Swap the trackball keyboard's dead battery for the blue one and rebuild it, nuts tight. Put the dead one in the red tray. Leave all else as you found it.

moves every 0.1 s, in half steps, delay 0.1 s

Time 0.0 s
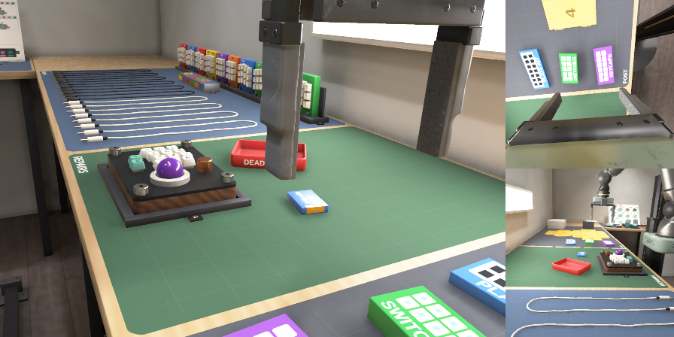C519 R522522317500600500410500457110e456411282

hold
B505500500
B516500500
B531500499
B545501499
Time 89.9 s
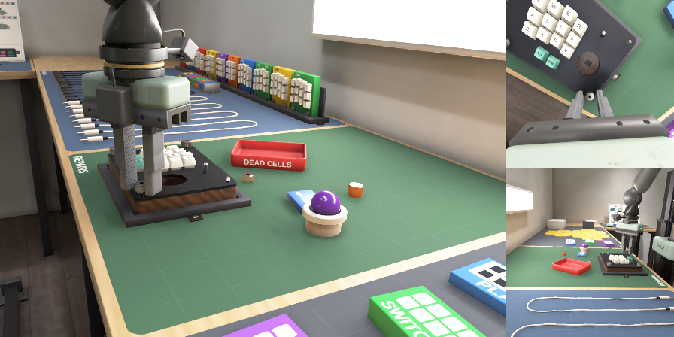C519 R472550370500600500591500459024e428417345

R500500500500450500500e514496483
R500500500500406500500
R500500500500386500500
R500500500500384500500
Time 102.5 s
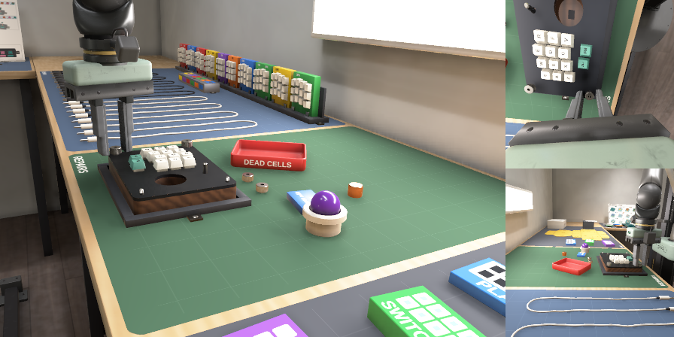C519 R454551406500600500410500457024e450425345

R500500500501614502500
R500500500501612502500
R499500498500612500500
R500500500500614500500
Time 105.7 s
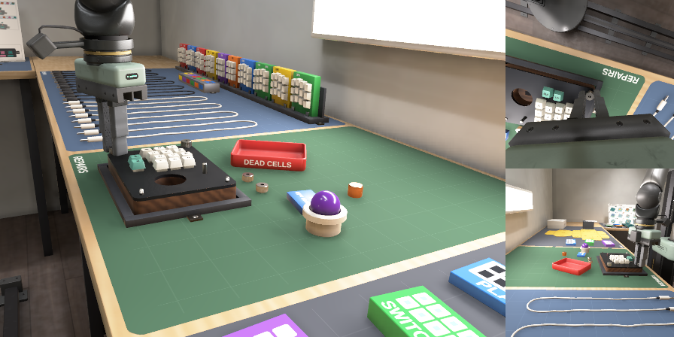C519 R454551406500600500414500550015e441423349

R500498500500384500500
R500498500500384500500
R500498500499384498500
R500498500499384498500e541514484
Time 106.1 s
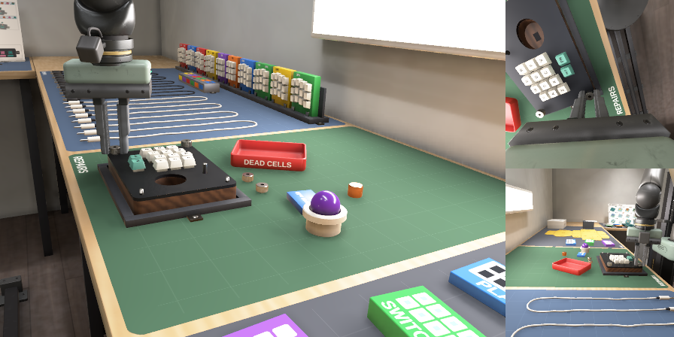C519 R454551406500600500407500463015e449425346

R501498502500384500500
R501498502500386500500
R500498500500386500500
R500498500500384500500
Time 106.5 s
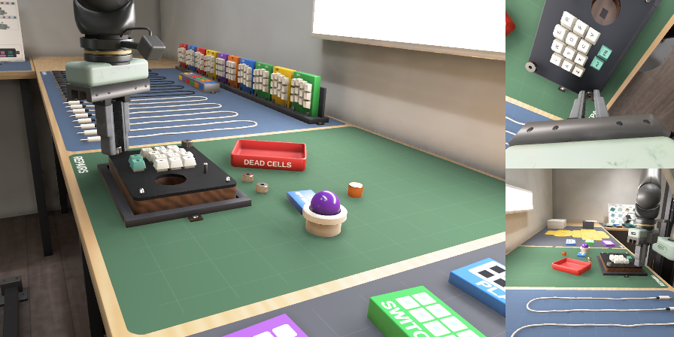C519 R454551406500600500471500404015e458428342

R500498500500384500500e545524482
R500500500500384500500
R501500502500384500500
R501500502500384500500
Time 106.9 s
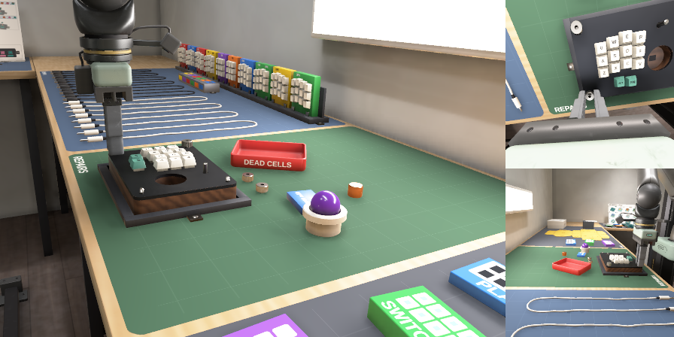C519 R454550406500600500557500418015e468434338

R501500502500392500500e541532484
R501500502500434500500
hold
R501500502500498500500
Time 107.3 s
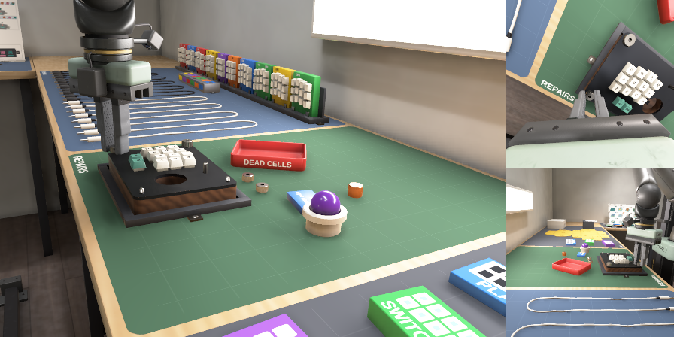C519 R454550406500600500590500457015e474438336

hold
hold
R500500500500500500500
hold
hold
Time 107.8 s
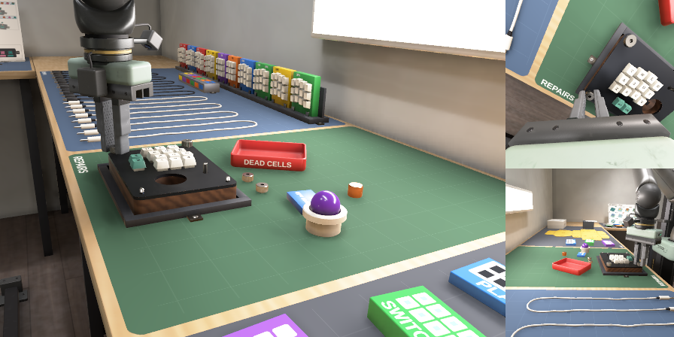C519 R454550406500600500591500458015e474438336

hold
R500500500500500500500
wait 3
R500500500500510500510
R500500500500552500509
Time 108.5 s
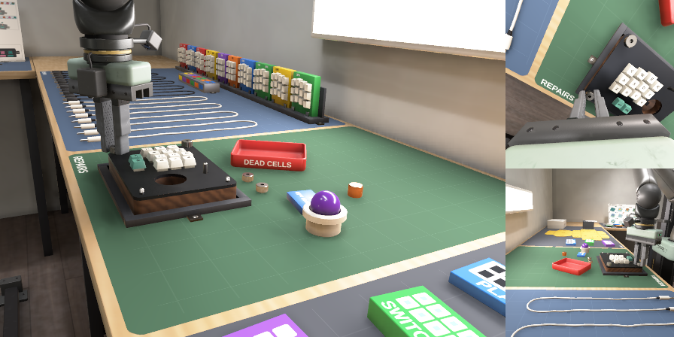C519 R454551406500600500589500455017e473438336

R501498502500596500500
R501498502500614500500
R500500500500616500500e460474515
R500500500500616500500
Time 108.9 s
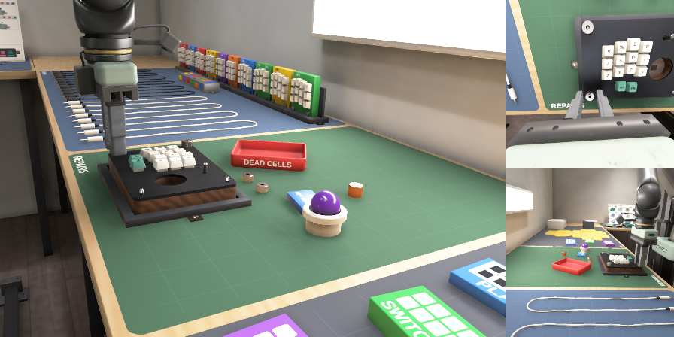C519 R454550406500600500529500404025e464432339

R499500498501616502500
R498500501500616500500
R500500500500616500500
R500500500500616500500e464486513
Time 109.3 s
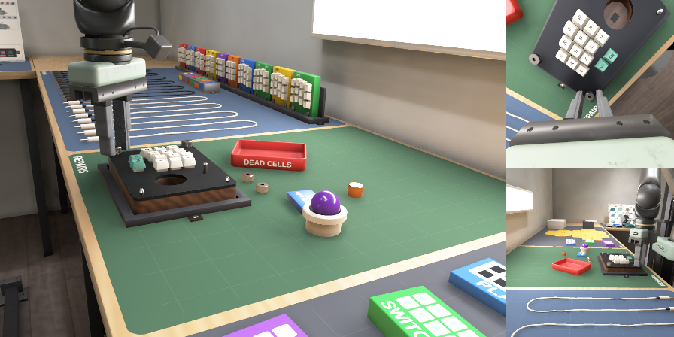C519 R454550407500600500443500418024e454427343

R499500498500616500500
R500500500500616500500
R500500500500616500500
R500500500500614500500
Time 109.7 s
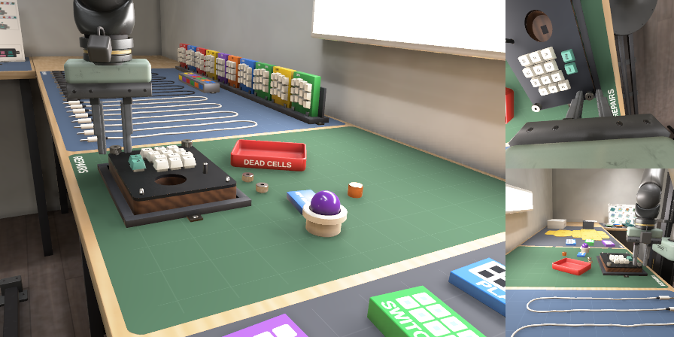C519 R454550406500600500400500494024e446424347

R500500500500616500500
R500500500500616500500e470494512
R500500500500616500500
R500500500500616500500
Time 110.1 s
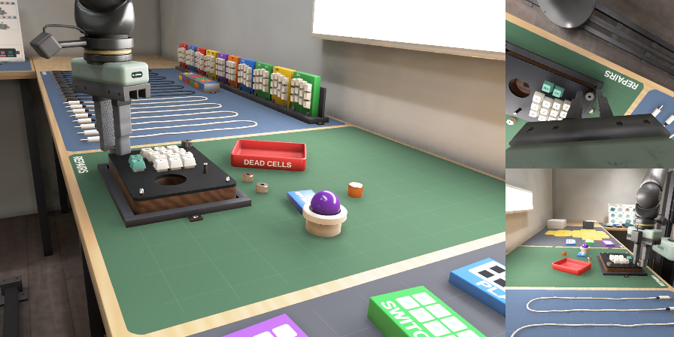C519 R454550406500600500433500574024e438423350

R498500501500616500500
R499500498500616500500
R501500497500614500500
R500500500500614500500e475500512
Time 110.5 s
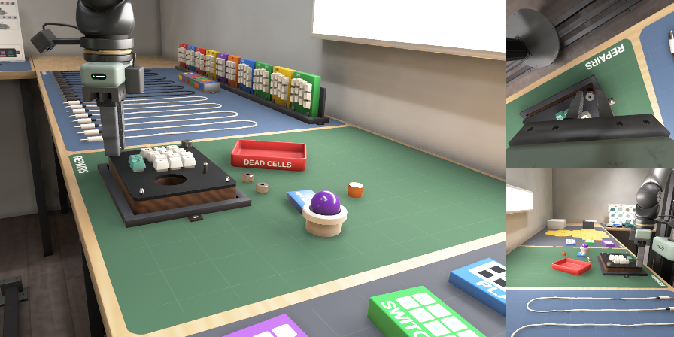C519 R454550406500600500516500599024e430422353

R500500500500616500500
R500500500500616500500
R500500500500616500500
R500502500499616498500
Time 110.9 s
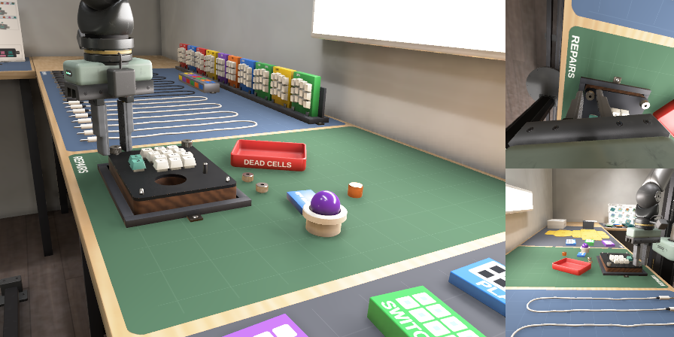C519 R454550406499600500587500549024e423423356

R500502500499606498500
R500500500500566500500e485502506
hold
hold
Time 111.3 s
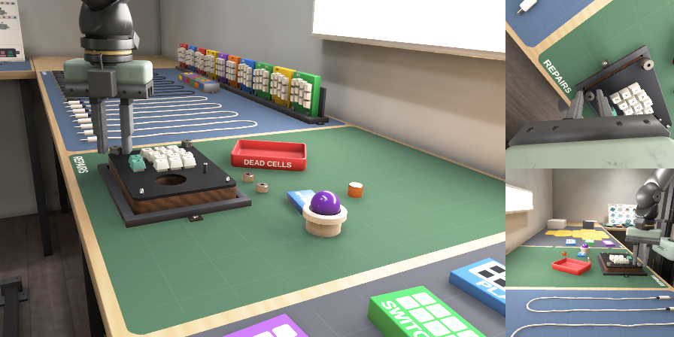C519 R454550406500600500600500499024e419423358

hold
R500500500500450500476
R500500500500400500500
R500500500500384500500
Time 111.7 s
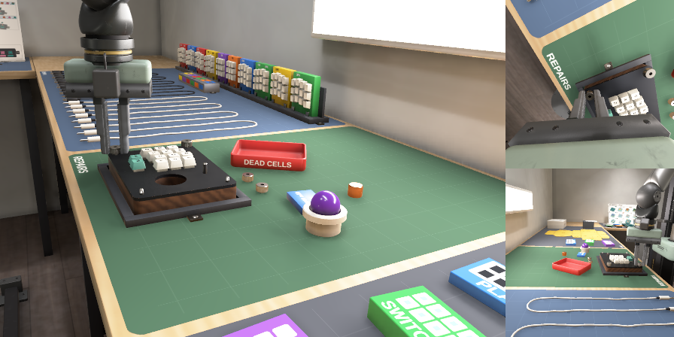C519 R454550406500600500593500536015e422423357

R500500500500384500500e539494483
R500500500500384500500
R498500501500384500500
R498500501500384500500
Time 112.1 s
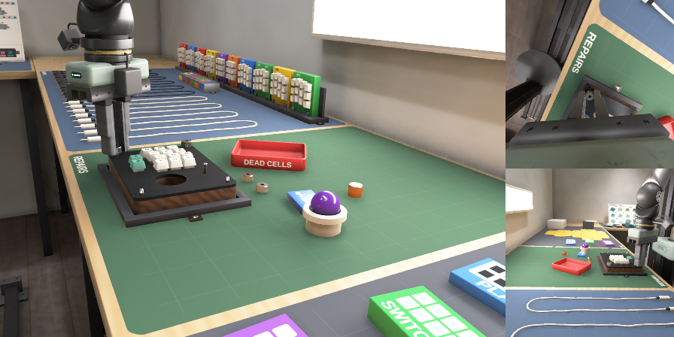C519 R454550406500600500530500595015e430422354

R497500499500384500500
R497500499500384500500
R499500498498384501500e540504482
R499500498498384501500
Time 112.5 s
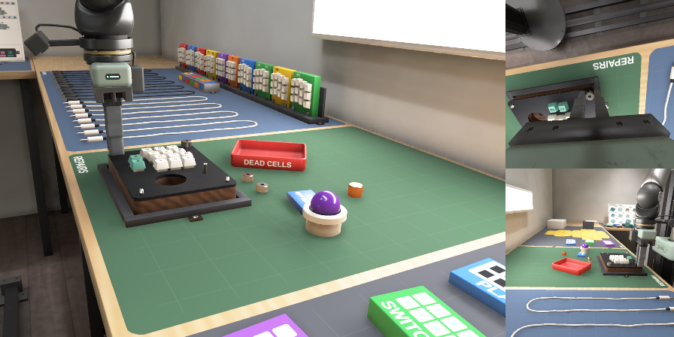C519 R454550407501600500444500583015e437422350

R499500498498384501500
R500500500498384501500
R500498500498384501500
R500498500500384500500
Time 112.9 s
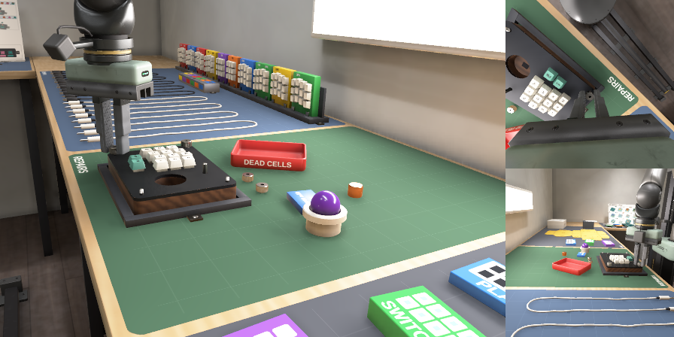C519 R454550406500600500400500507015e445424347

R500500500500384500500e541510484
R500500500500384500500
R501498502500386500500
R500498500500386500500e542516481
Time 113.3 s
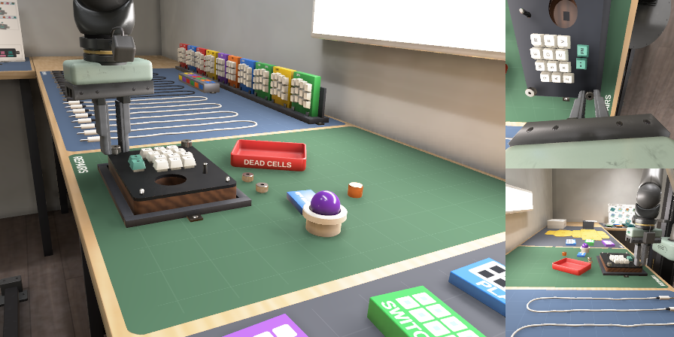C519 R454550406500600500432500427015e453426344

R500498500500384500500
R500498500500384500500
R500498500500384500500
R501498502500384500500e545526482
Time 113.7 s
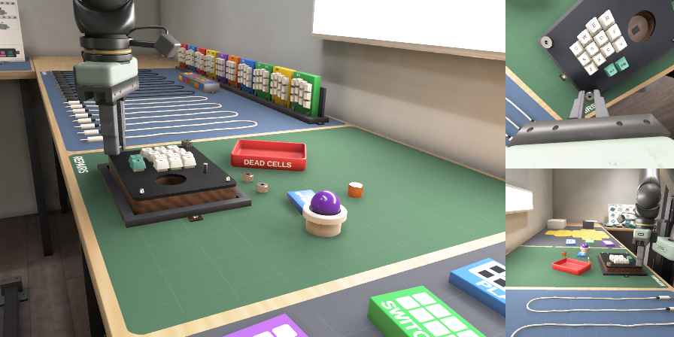C519 R454550406500600500515500401015e463431340

R501498502500384500500
R501498502500384500500
R501500502501392497500e540530485
R501500502502434499500
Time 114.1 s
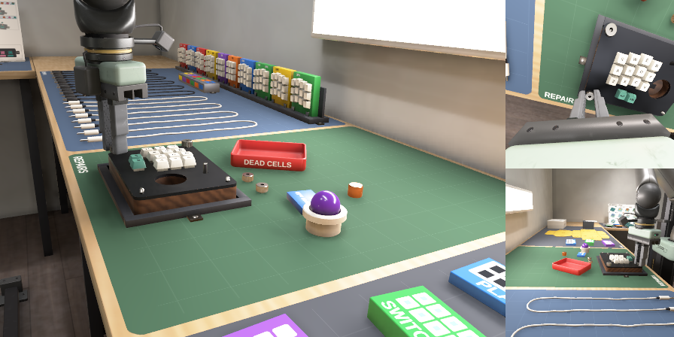C519 R454550406500600500586500448015e473438336

R501500502500478500500
hold
hold
R500500500500500500500
hold
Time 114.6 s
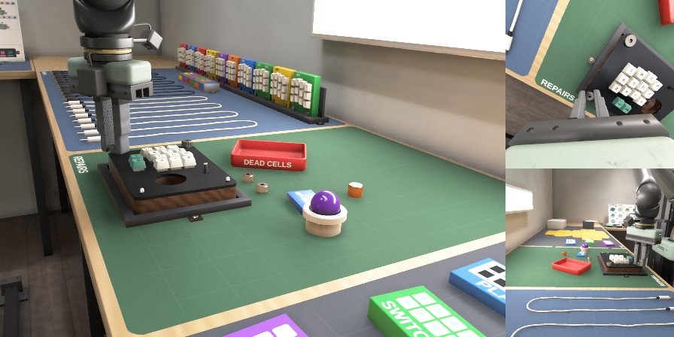C519 R454550406500600500591500458015e474439335

hold
hold
R500500500500500500500
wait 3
R500500500500510500510
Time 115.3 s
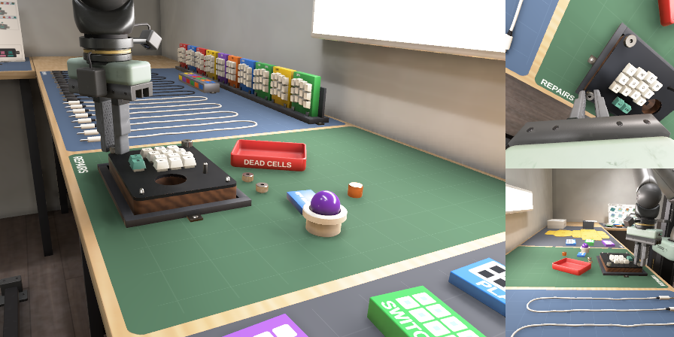C519 R454550406500600500591500458015e474438336

R500500500500552500509
R501498502500596500500
R499498503500614500500
R498500501501616502500e462474514
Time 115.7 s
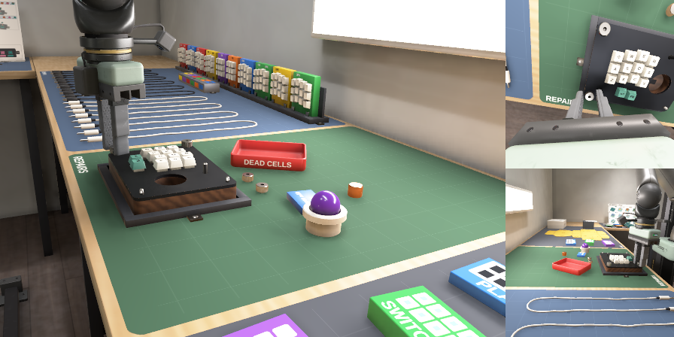C519 R454550406500600500549500413024e467433338

R500500500501616502500
R501500497500616500500
R500500500500614500500
R500500500500616500500e462484514
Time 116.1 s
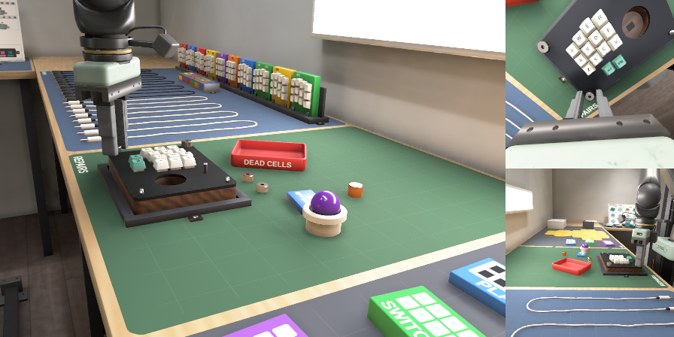C519 R454550406500600500463500407024e457428342

R500500500500616500500
R499500498500616500500
R500500500500616500500
R500500500500616500500
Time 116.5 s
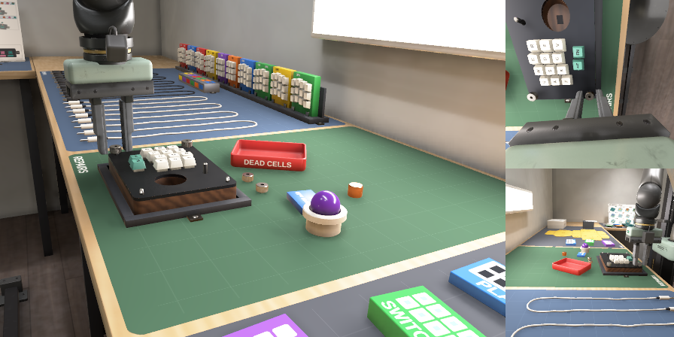C519 R454550406500600500404500471024e448425345

R500500500500616500500
R499500498501616502500e471494514
R500500500501614502500
R500500500500614500500
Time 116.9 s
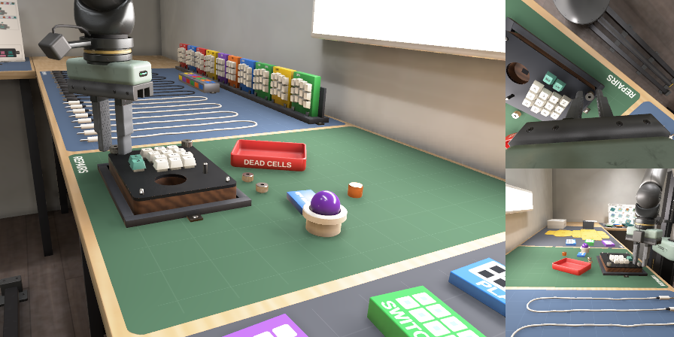C519 R454550406500600500418500557024e441423349

R498500501500616500500
R500500500500616500500
R502500499500616500500e473500513
R500500500500616500500
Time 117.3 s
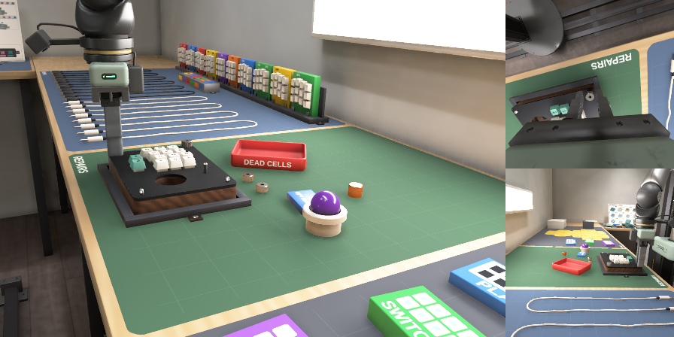C519 R454550407500600500494500600024e433422352

R499500498500616500500
R498500501500616500500
R500500500500614500500
R502500499500616500500e471502514
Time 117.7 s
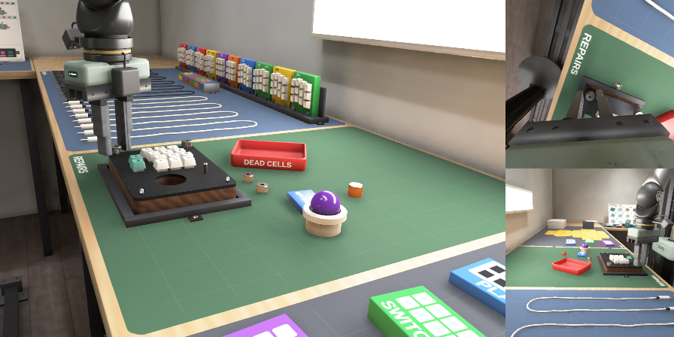C519 R454550407500600500574500567024e425422355

R499500498500616500500
R500502500500606500500
R500502500500566500500
hold
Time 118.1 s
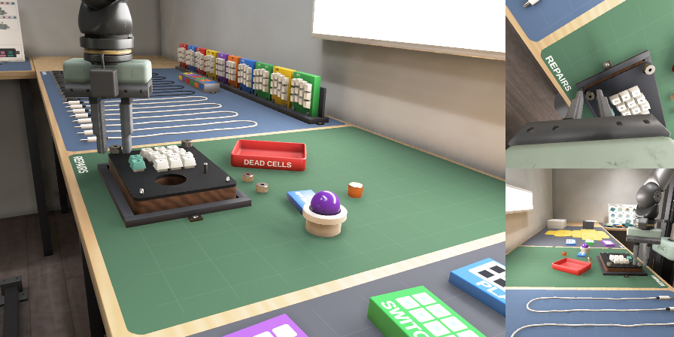C519 R454550407500600500600500500024e419423358

hold
hold
R500500500500450500476
R500498500500400500500
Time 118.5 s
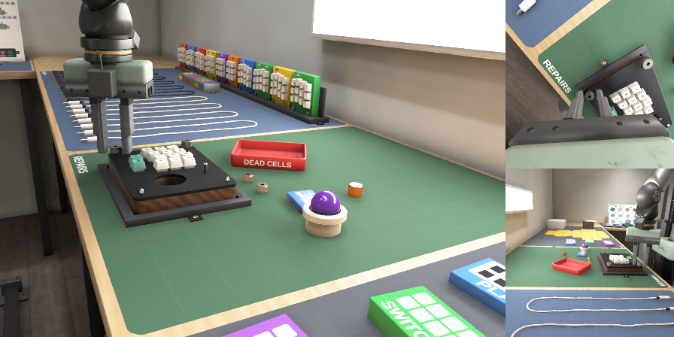C519 R454550406500600500599500515016e421423358

R500498500500386500500e536496482
R500498500500384500500
R498498501500384500500
R498498501500384500500
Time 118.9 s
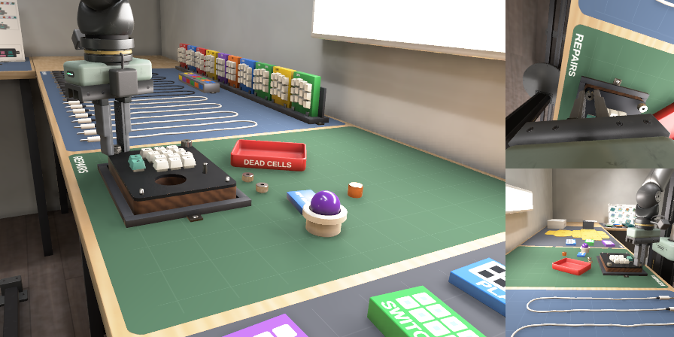C519 R454550406500600500551500586015e428422354

R498498501500384500500e536498482
R498498501500384500500
R498498501500384500500
R498498501500384500500
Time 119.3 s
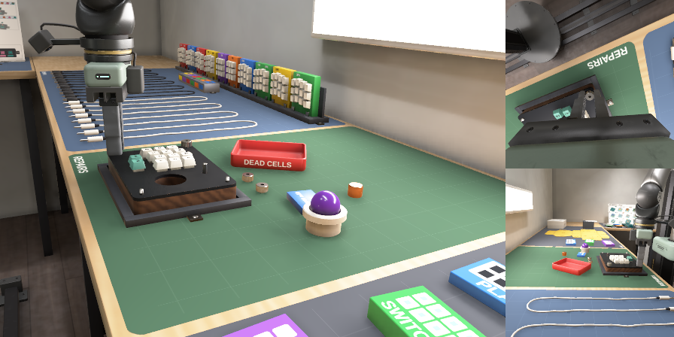C519 R454550407500600500464500593015e435422351

R499498498500384500500
R499498498500384500500e539504483
R500498500500384500500
R501498502500384500500
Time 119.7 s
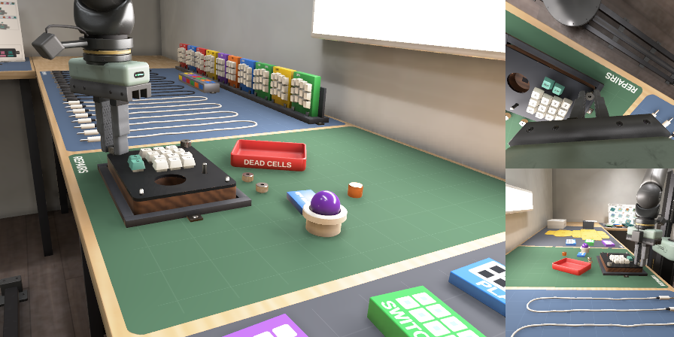C519 R454550406500600500404500529015e443423348

R500498500500384500500
R500498500500384500500e539512483
R502498499499384498500
R502498499499384498500
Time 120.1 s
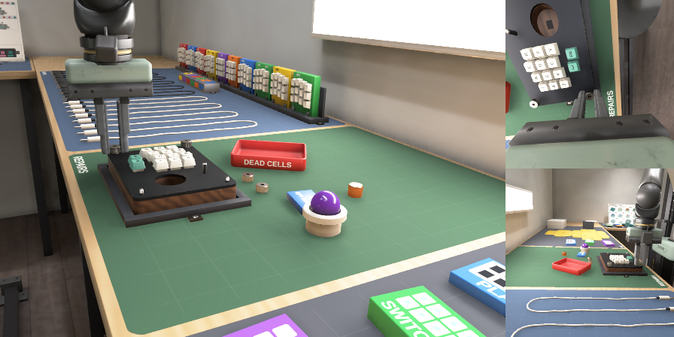C519 R454550406500600500418500443015e452426344

R500498500500384500500e542516481
R500498500500386500500
R500498500500386500500
R501498502500384500500e543522483
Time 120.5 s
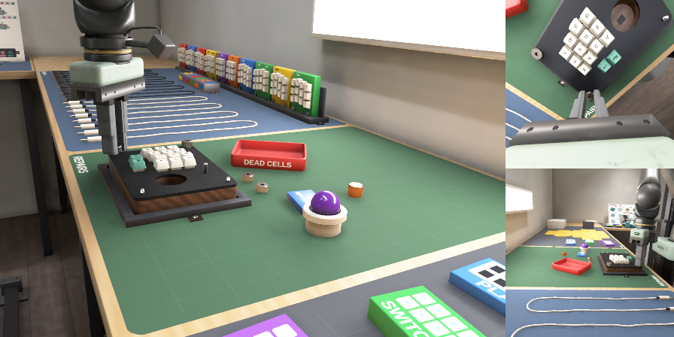C519 R454550406500600500493500400015e461430341

R501498502500384500500
R501498502502384499500
R501498502502384499500e545530482
R501498502499392498500
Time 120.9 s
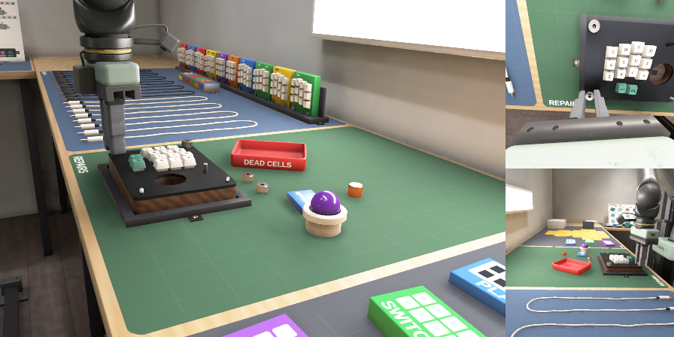C519 R454550406500600500574500432015e471436337

R501498502500434500500
R501500502502478499500
hold
hold
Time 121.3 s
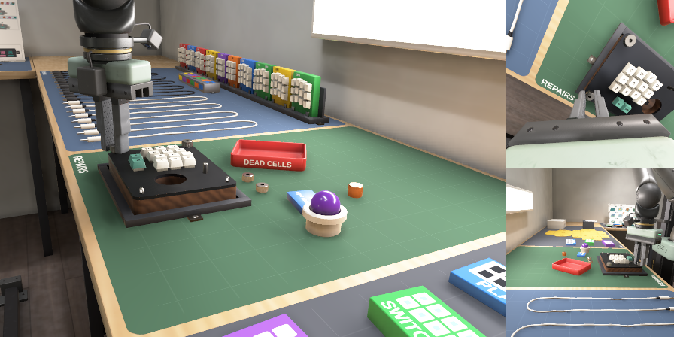C519 R454550406500600500590500457015e474438336

R501500502500552500510
R501500502500602500509
R501500502500616500500e458470514
R499500498500618500500
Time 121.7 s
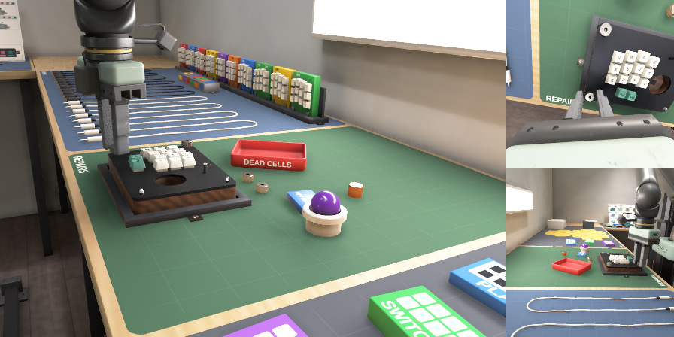C519 R454550406500600500550500413024e467434338

R497500499500616500500
R498500501500616500500e459476516
R500500500500616500500
R500500500500616500500
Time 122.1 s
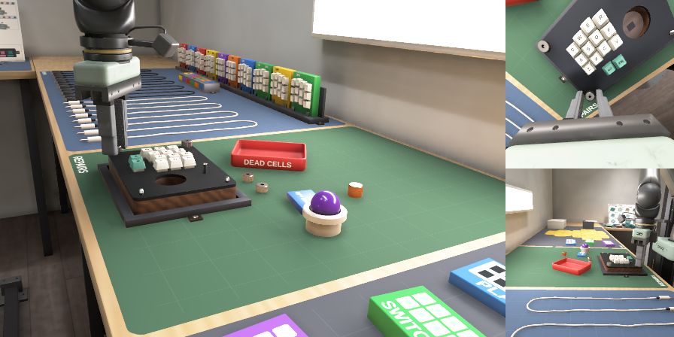C519 R454550406500600500463500407024e458428342

R499500498500616500500
R500500500500616500500e464486513
R500498500500616500500
R500500500500616500500
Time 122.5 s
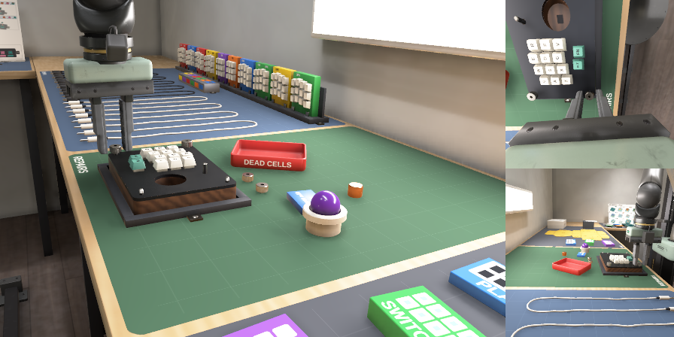C519 R454550406500600500404500472024e449425345

R500500500500614500500
R500500500500616500500
R500500500500616500500e470494512
R499500498500616500500
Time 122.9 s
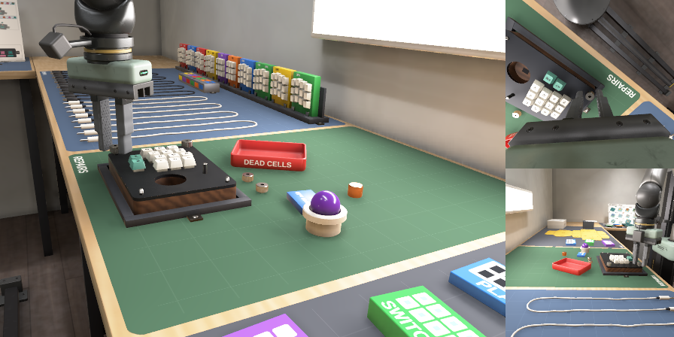C519 R454550407500600500418500557024e441423349

R502500499500616500500
R498500501500614500500
R500500500500614500500
R500500500500616500500
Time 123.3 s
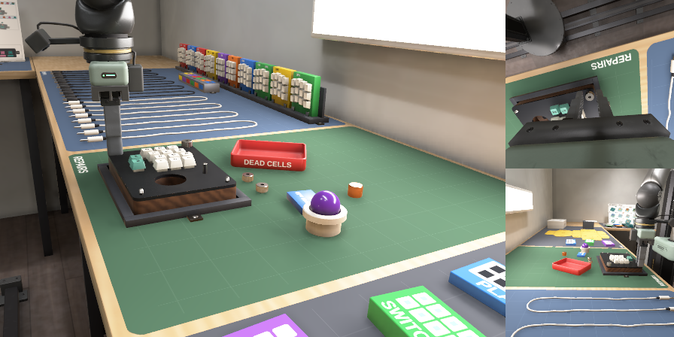C519 R454550406500600500493500600024e433422352

R500500500500616500500e472498511
R500500500500616500500
R501500497500616500500
R500500500500616500500
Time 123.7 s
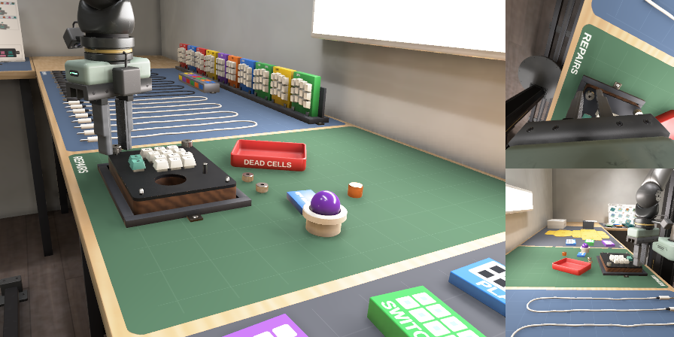C519 R454550406500600500574500567024e426422355

R500502500499616498500
R500502500499606498500e471504514
R500500500500566500500
R502500499500522500500
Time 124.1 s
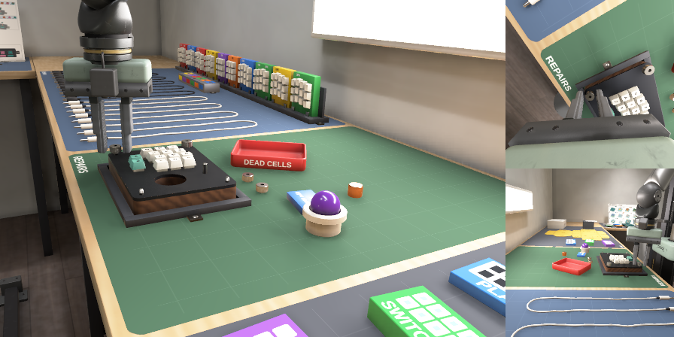C519 R454550406500600500600500500024e420423358

hold
hold
R500500500500450500476
R500500500500400500500
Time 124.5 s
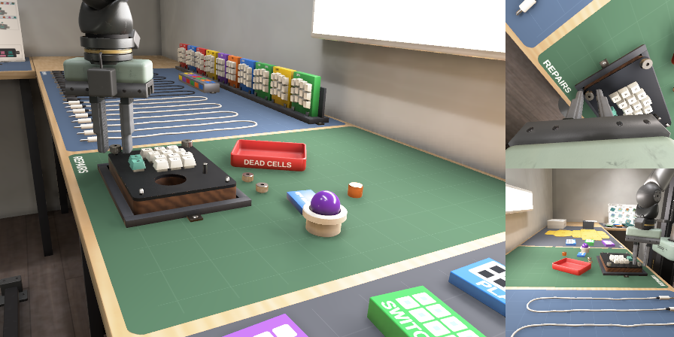C519 R454550406500600500599500515022e421423357

R500500500500384500500
R500500500500384500500
R500498500500384500500e538496481
R500498500500384500500
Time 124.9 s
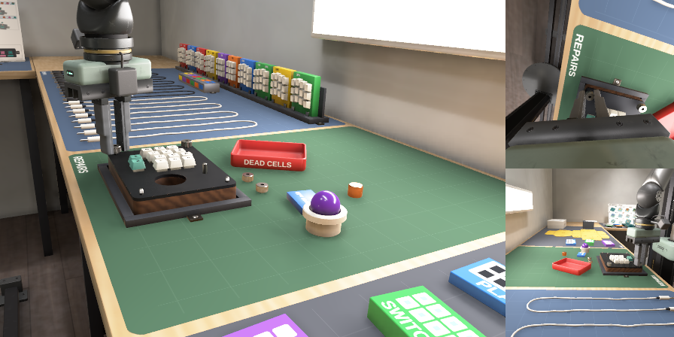C519 R454550406500600500550500587015e428422354

R500498500500384500500
R500498500500384500500
R500498500500384500500
R500498500500384500500
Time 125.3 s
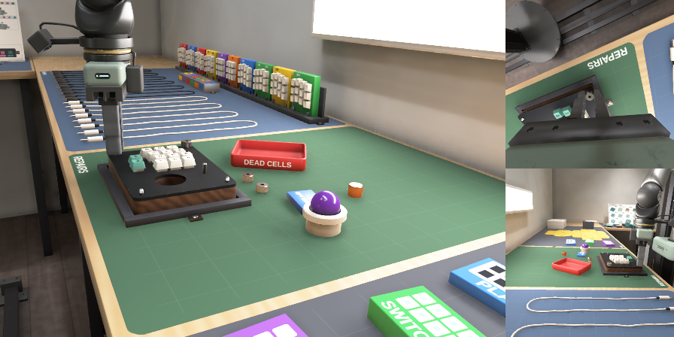C519 R454550406500600500463500593015e435422351

R500498500498386501500e539504483
R500498500500384500500
R500498500500384500500
R500500500499384498500
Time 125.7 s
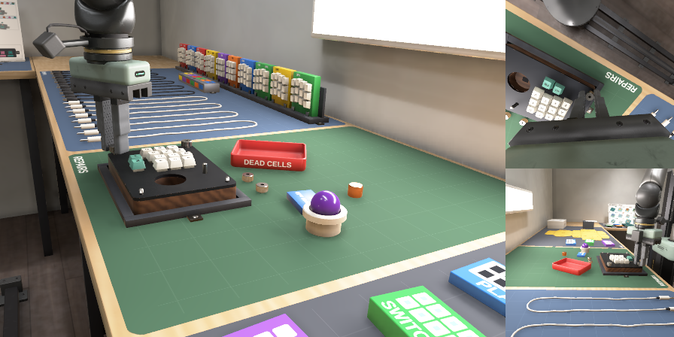C519 R454550406500600500404500529015e443423347

R500498500500384500500e539510483
R500498500500384500500
R500498500500384500500
R500498500499386498500
